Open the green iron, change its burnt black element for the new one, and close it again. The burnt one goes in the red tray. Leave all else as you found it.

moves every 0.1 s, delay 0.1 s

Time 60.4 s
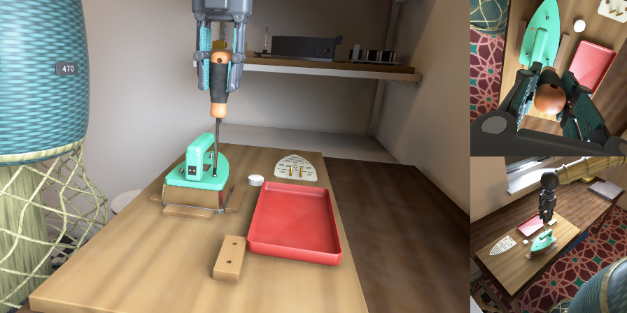C518 R494512382500600500600500493031e413420300

R500502501500448500500
R500502501500447500500e505520491
R499502502500452500500
R499502501500472500500
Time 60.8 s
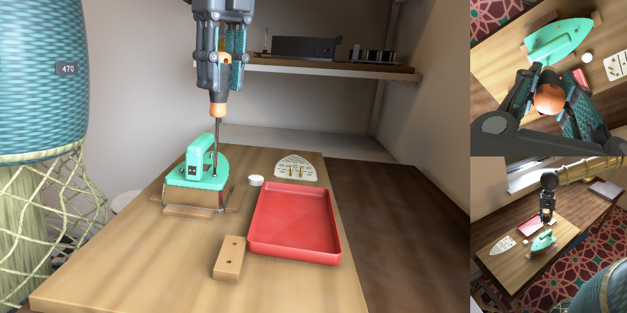C518 R494512382500600500575500566031e414428296

R500502501500491500500
hold
hold
R500499500
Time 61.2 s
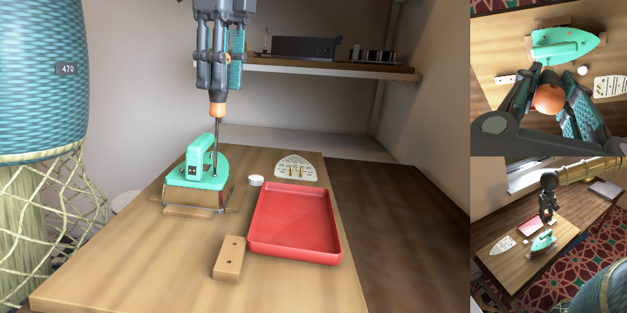C518 R494512382500600500556500583031e415430295

R500496500500504500500
R500495500500522500500e497493502
R500496501500542500500e497486507
R500498501499551500500e496482508
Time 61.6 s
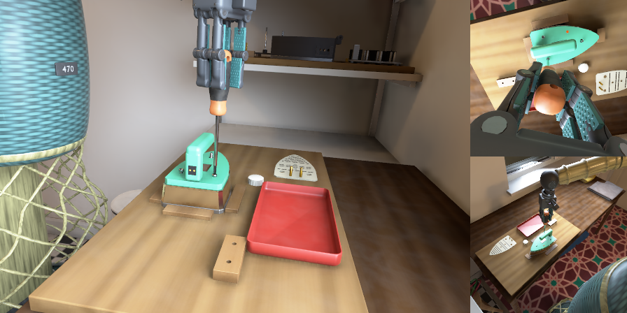C518 R494511382500600500567500574031e414429295

R501498500499552500500
R500499500500552500500e496481510
R500499500500552500500
R500500499500553500500e495480512
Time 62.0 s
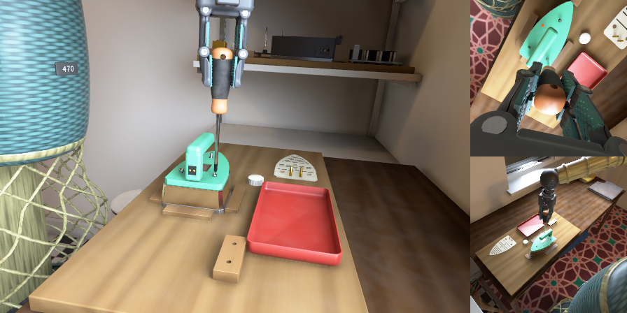C518 R495511382500600500600500505031e413420300

R500499499500554500500
R499499500500554500500e495478515
R499499500499555501500
R499500500500554501500e496476519
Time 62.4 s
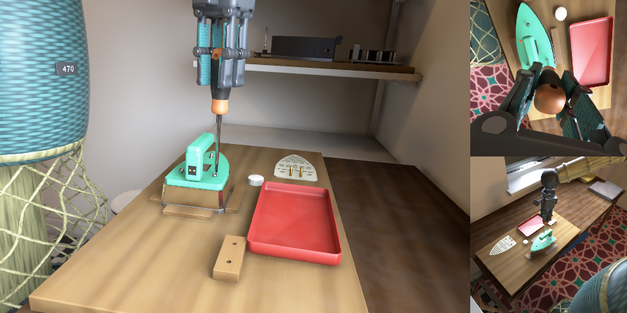C518 R494511381500600500572500431031e410411305

R499499500500555500500e494476520
R499499499499555500500
R499499500499556500500e495472528
R499499501500557500500
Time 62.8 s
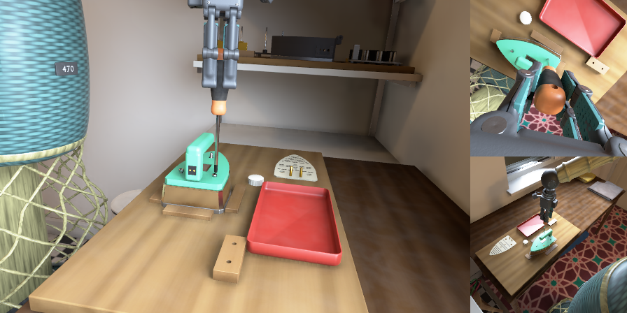C518 R494511381500600500497500400031e408399315

R498499501500558500500e495471534
R499498501500557500500
R499499501500557500500e498471542
R500499502500557501500
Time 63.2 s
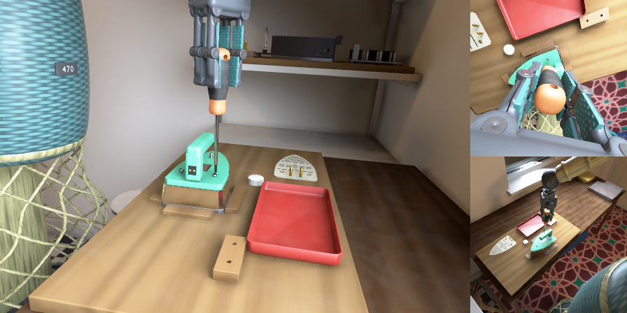C518 R493511381500600500422500438031e406387330

R500499501500558501500e499474549
R500499502499557500500e499477551
R500499502499558500500
R500499502500552500500e501483550
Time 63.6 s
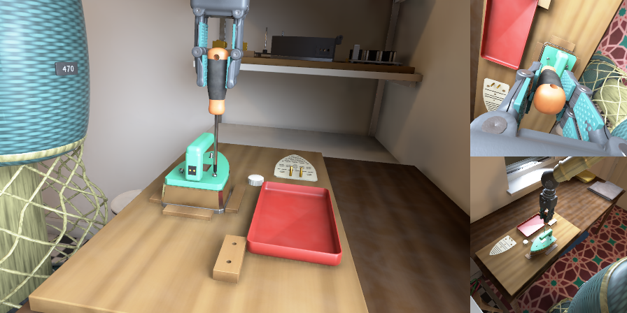C518 R493511381500600500402500520031e406376351

R500499501500530500500
R500500499500509500500
R500500499500501500500
hold
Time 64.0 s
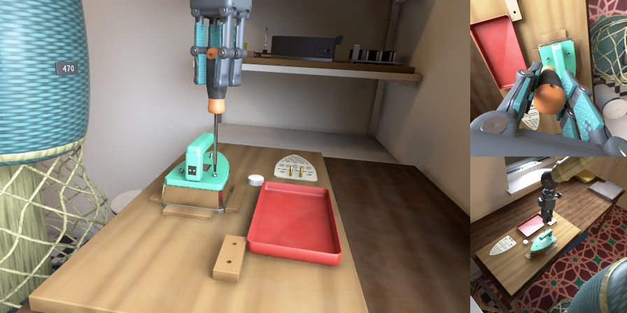C518 R493510382500600500424500564031e407371365

hold
R499500500
R499502499
R499504500
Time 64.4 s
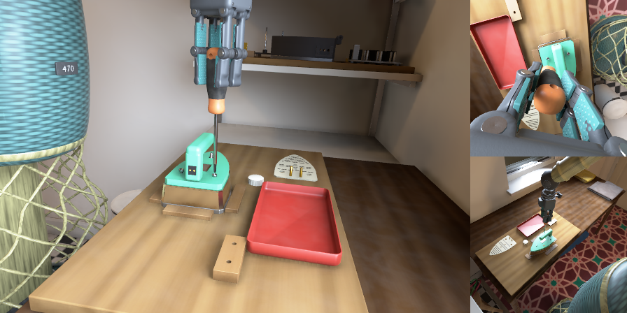C518 R493511382500600500424500564031e407371365

R500505501
R500504500
hold
hold
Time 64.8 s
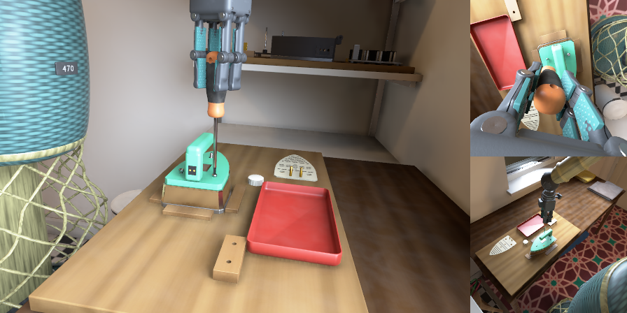C518 R493512382500600500423500564031e408371365

hold
R500502500499476500505e501508477
R499502500499451500500
R499502499501443500500e500521445
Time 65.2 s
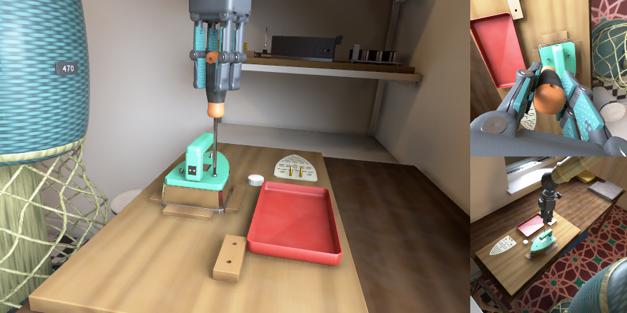C518 R493512382500600499415501553031e407372361

R500502499502442500500
R500502499501442501500e502529444
R500502500501442501500
R500502499501442500500e503533449
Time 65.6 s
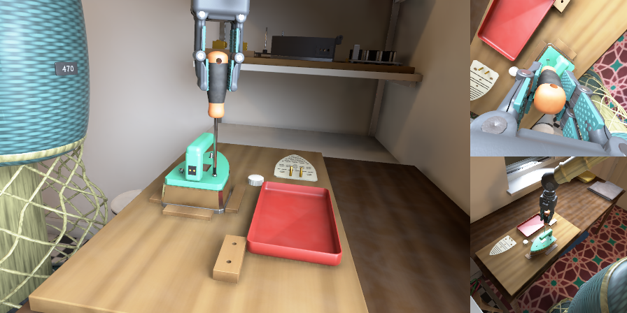C518 R493512381500600499405500469031e407382339

R499502499501442500500
R500502499501442501500e504534458
R500502500501442501500
R500502499501442501500e506533467
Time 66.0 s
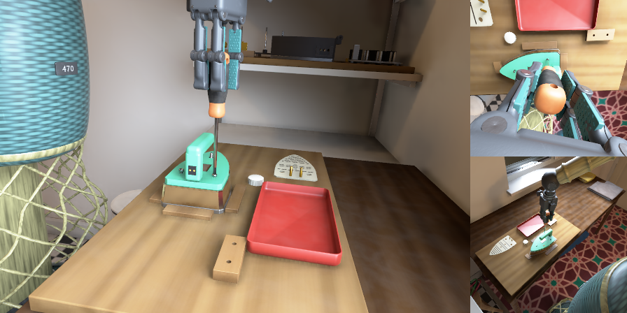C518 R493512381501600499462500407031e408394321

R500502499501444501500e506532470
R501502500501445501500
R501502500500445501500e506529478
R501502501500445500500
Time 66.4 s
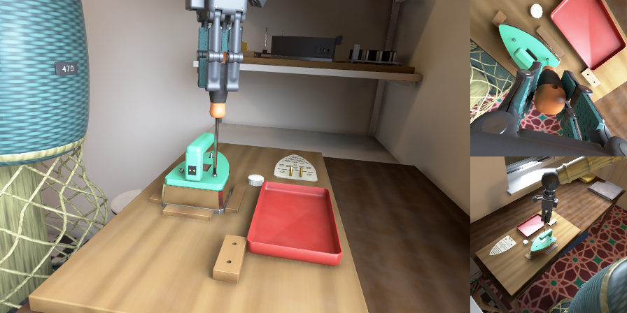C518 R494512381500600500545500411031e410407309

R501502500501445500500e505526482
R501502501501445501500
R501502501500447500500e506524486
R501502502500447500500
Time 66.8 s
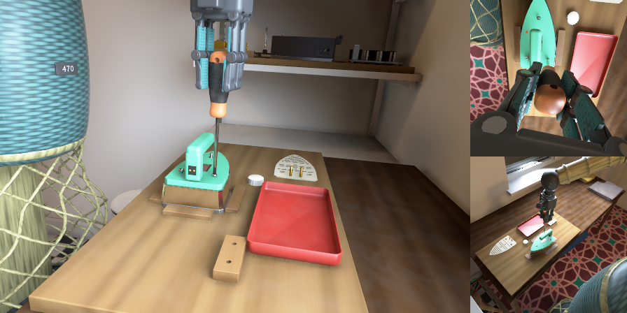C518 R494512381500600500596500473031e412417302

R501502501501447500500e505522488
R500502501501447501500
R500502501501447500500e504521490
R499502502500452500500
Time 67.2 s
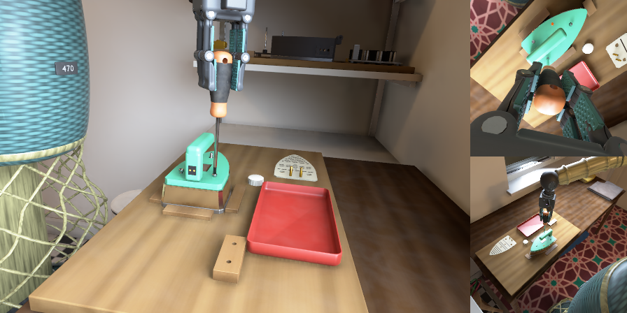C518 R495512382500600500587500550031e414425297

R499502501500472500500
R500502500500491501500
hold
hold
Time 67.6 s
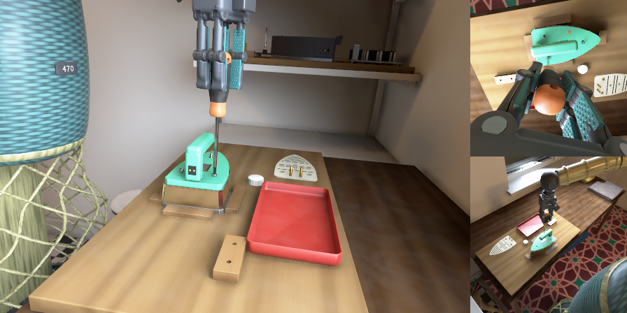C518 R494512382501600500557500582031e415430295

R500499500500500500490
R500496500500503500500
R501495500500522501500e499494503
R501496500500542500500e497488506
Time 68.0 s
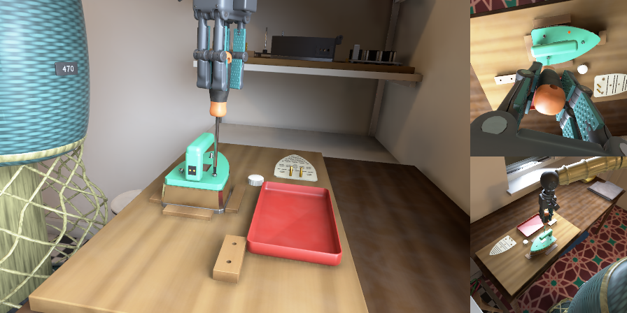C518 R495512382500600500558500582031e414429295

R500498500500551500500e495483508
R499498499500552500500
R499499499499552500500e496481510
R499499500499552500500
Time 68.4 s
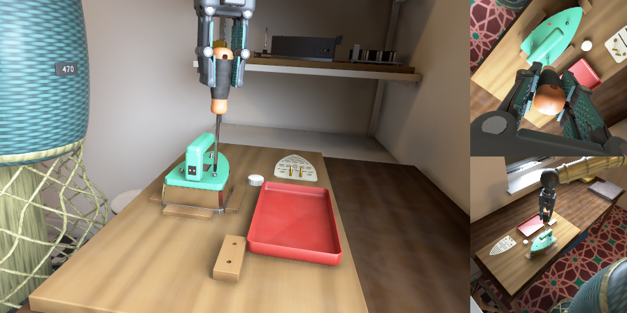C518 R495511381500600500597500525031e413422298

R499500500500553500500e495480511
R499499500500554500500
R499499500500554500500e495478515
R498499500500554501500
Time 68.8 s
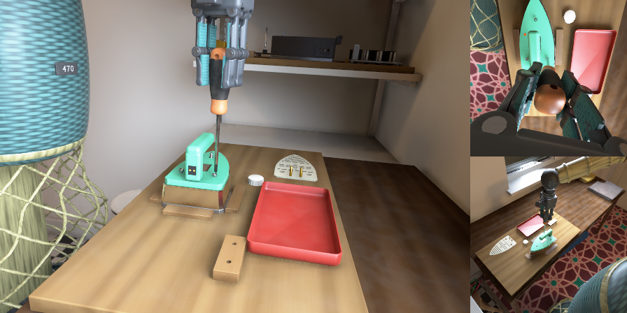C518 R494511381500600500585500447031e411413304

R498499500500555501500e495476519
R499499500500555500500
R499499501499555500500e495473524
R499499502499556500500
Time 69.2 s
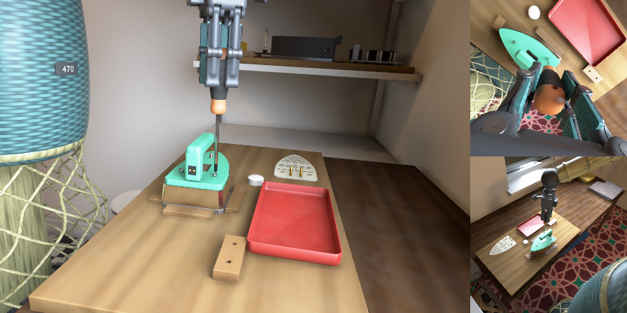C518 R494511381500600500518500402031e408403312

R499499502500557500500e496471532
R499499502500557500500
R499499501500558500500e497471538
R500499502500558500500
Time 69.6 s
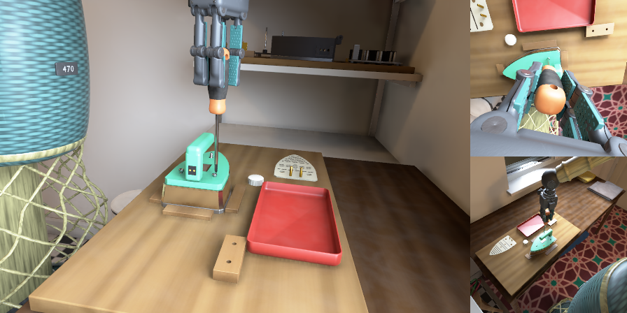C518 R493511381500600500437500422031e407390326

R500499502500558500500e499473546
R501499502499557501500
R501499502499557501500e500477552
R501499502500557500500
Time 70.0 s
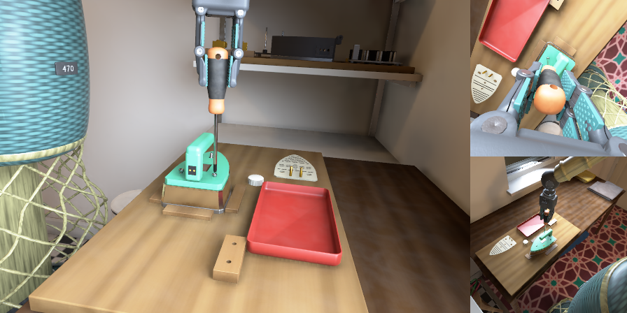C518 R493510382500600500400500499031e406378346

R501499501500552500500e501484548
R501500500499531500500
hold
R500501500
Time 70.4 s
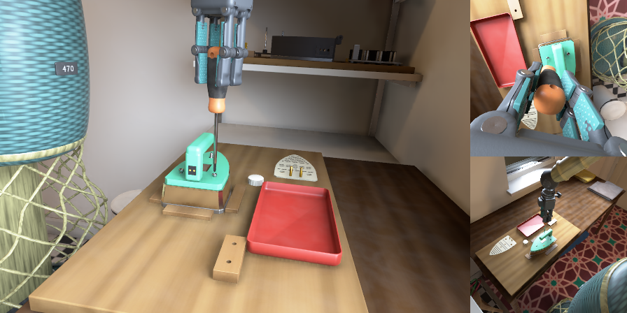C518 R494510382500600500423500564031e407371365

R500501500
R500503501
R500505501500500500500
R500504500
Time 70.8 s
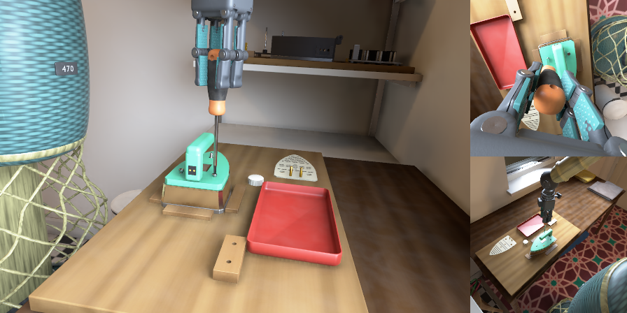C518 R494511382500600500423500564031e408371366

hold
hold
R500502500500496500505
R499502500500476500500e499507475
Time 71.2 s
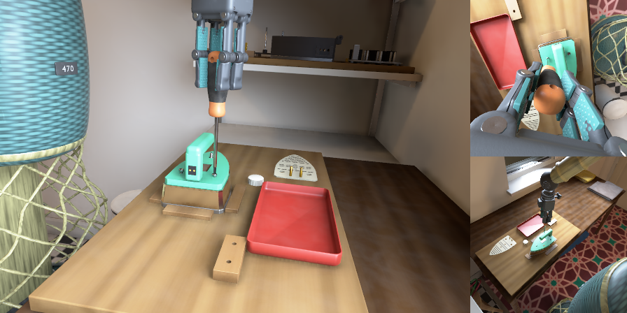C518 R494512382500600500423500564031e408372365

R498502500500454499500
R498502499501444500500e498520444
R498502498501442500500
R499502498501442500500e501528443
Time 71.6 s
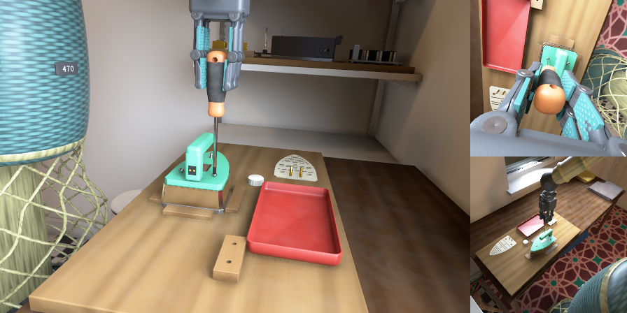C518 R493512382500600499401500513031e407376351

R499502499501442500500
R499502499501441501500e503533450
R500502499501441501500
R500502498501442501500e504535457
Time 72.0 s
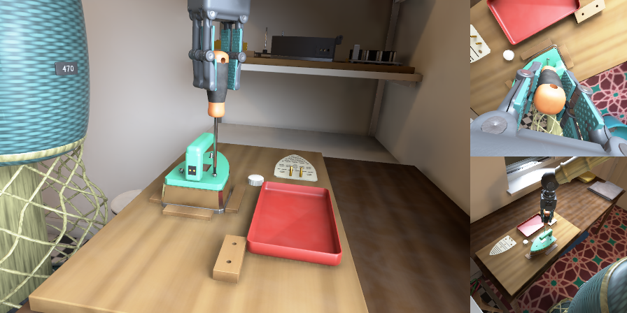C518 R493512382500600499427500432031e407388329

R500502498501443500500
R500502499501443500500e504532467
R501502499501444500500
R502502500501444501500e506530475
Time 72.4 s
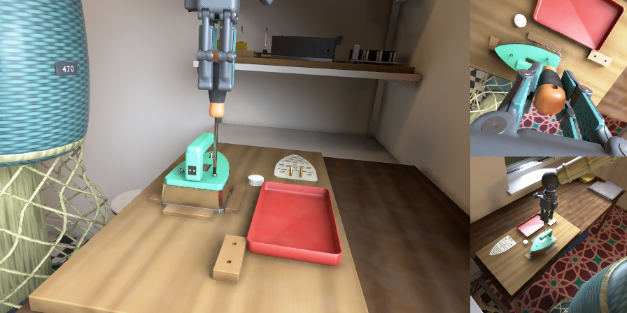C518 R493512381501600499505499400031e409401314

R502502500500445501500
R501502500501445500500e506528479
R501502500501445500500
R501502501501445500500e505526483
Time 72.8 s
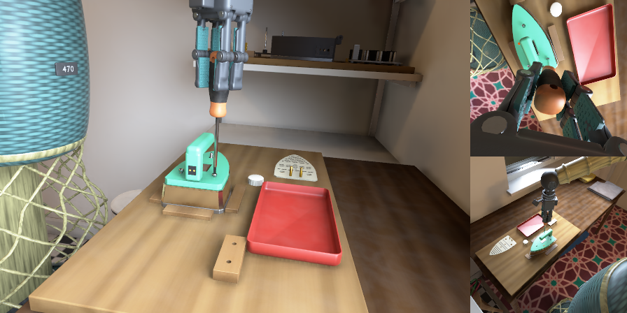C518 R494512381500600499577500436031e411412305

R501502501501446500500
R501502501501447500500e505523487
R500502502501447500500
R500502502501448500500e504521489
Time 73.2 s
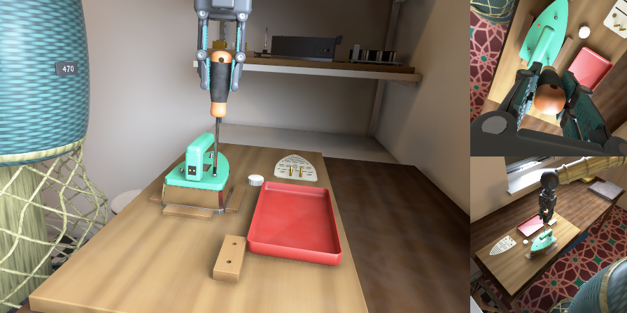C518 R494512381500600500599500513031e413422299

R500502501501448500500
R500502501501452500500e503518491
R499502501500472500500
R500502501500490500500
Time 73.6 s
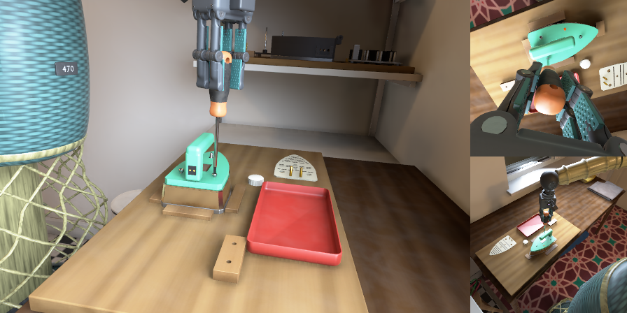C518 R495512382500600500563500578031e415429295

R500502500
hold
R500501500500500500490
R500498500
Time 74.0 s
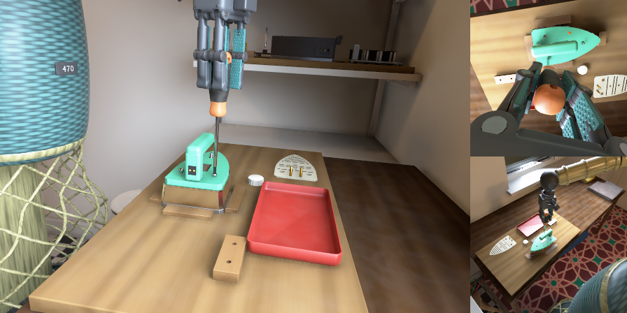C518 R494512382500600500556500583031e415430295

R500496500500506500500
R501495500500525500500e497492503
R500496500500543500500e496487506
R500498500500551500500e496483508
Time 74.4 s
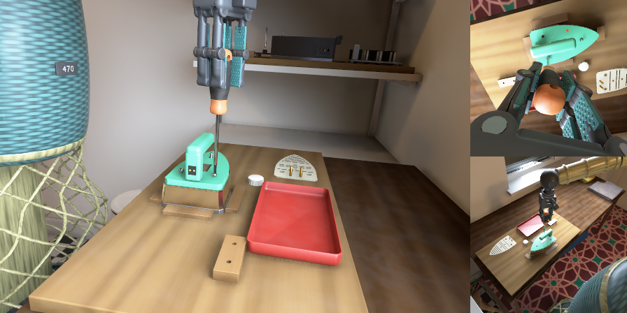C518 R495511382500600500569500573031e414428296

R500498500500552500500
R499499500500552500500e496481510
R499499499499552500500
R499500499500553501500e495480512
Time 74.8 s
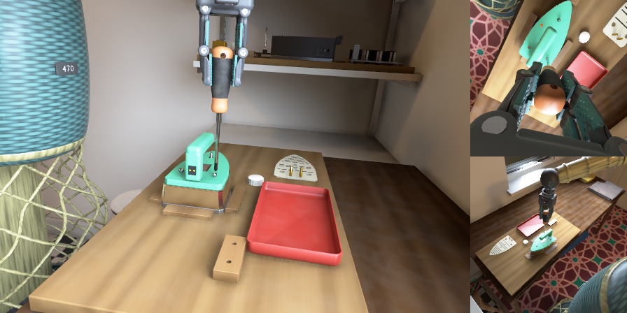C518 R495510382500600500600500503031e412420299

R499499500500554501500
R499499500500554500500e495478515
R499499500499555500500
R499500500499555500500e495476519
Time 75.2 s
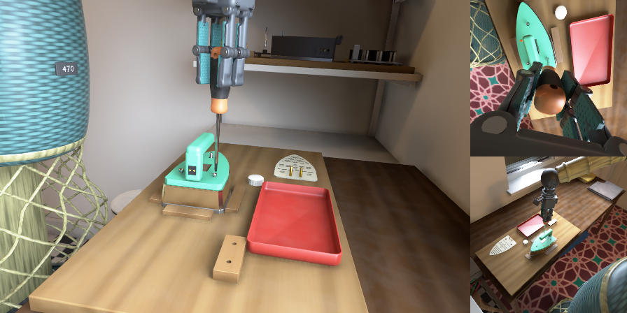C518 R494510381500600500571500430031e410411305

R499499501500555500500
R499499501500555500500e495474524
R499498501500556500500
R499499501500557500500e496471531
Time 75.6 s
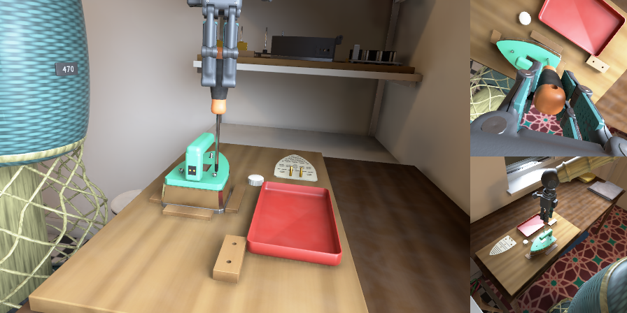C518 R494510381500600500495500400031e408400315

R499499501500558501500
R499499501500557501500e497471539
R500499502499557500500e497472543
R500499502499557500500
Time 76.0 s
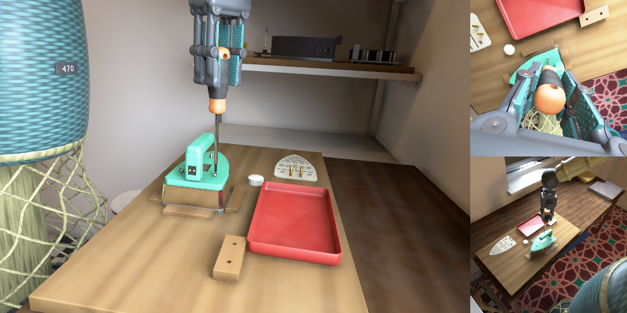C518 R493510381499600501420500439031e406387330

R500499502500557500500e499474550
R501499502500557500500e500477550
R501499501499558500500e501480553
R501499501499551500500
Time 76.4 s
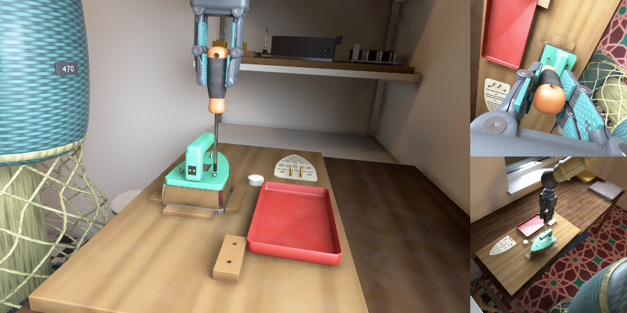C518 R493510382500600500402500522031e406375352

R501500501500528500500
R500501500
hold
R500502500
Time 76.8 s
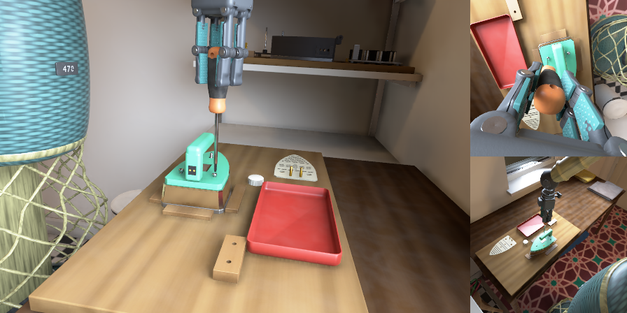C518 R494510382500600500424500565031e407371365

R500503502
R500505501
hold
hold
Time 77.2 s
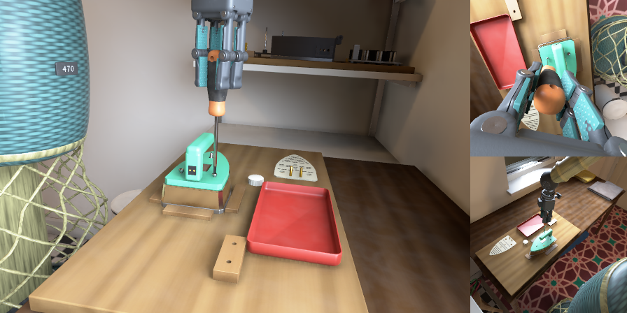C518 R494512382500600500423500564031e408372365

hold
R499502500500476500505e500507477
R498502500500452500500e499515454
R498502498501443500500
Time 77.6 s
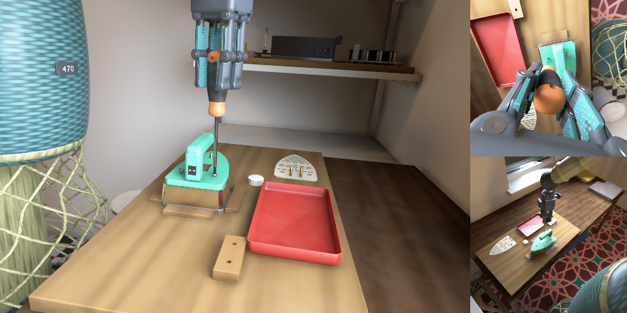C518 R494512382500600499415500553031e408372362

R499502498501442500500e500525442
R499502500501442500500
R499502499501442500500e502530447
R499502499501441500500
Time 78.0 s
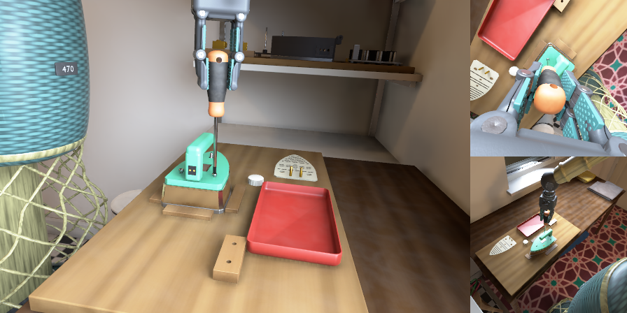C518 R493512382500600499405500470031e407382339

R500502498501442500500e503534454
R500502499501442501500
R500502499501442501500e505534463
R500502499501443500500
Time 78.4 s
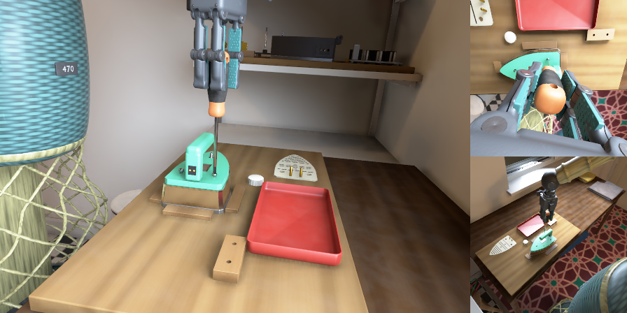C518 R493512381500600499463499407031e408395321

R501502499501444500500e505532471
R501502500500445501500
R501502500500445501500e507529478
R501502500501445500500
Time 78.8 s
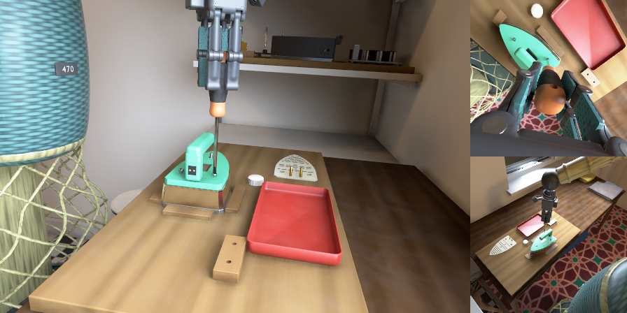C518 R494512381500600499545499411031e410407309

R501502500501445500500e505526482
R501502501501446500500
R501502501500447500500e506523487
R501502501500447500500
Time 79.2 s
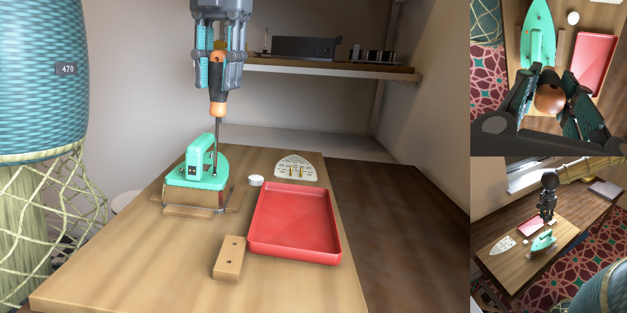C518 R494512381500600500596500473031e412417301

R501502501501447500500e505522488
R500502501501448500500
R500502502501447500500e505521491
R500502502500452500500
